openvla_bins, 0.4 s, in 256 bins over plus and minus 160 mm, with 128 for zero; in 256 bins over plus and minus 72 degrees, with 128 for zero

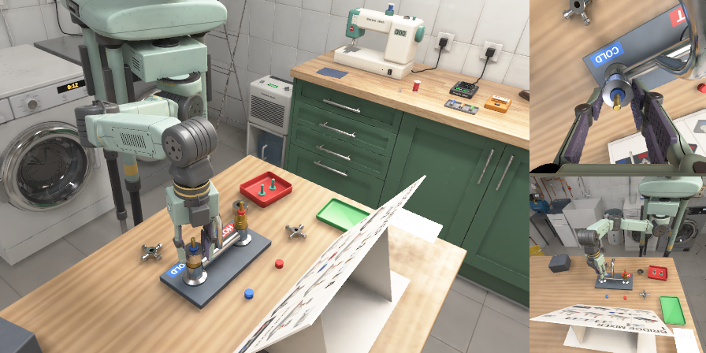R -138 146 804, -6 83 55, 89 -20 40, 38. Base. Camera 681, 6 -82 -56

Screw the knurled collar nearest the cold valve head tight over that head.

128 125 126 128 128 128 73 128 128 128
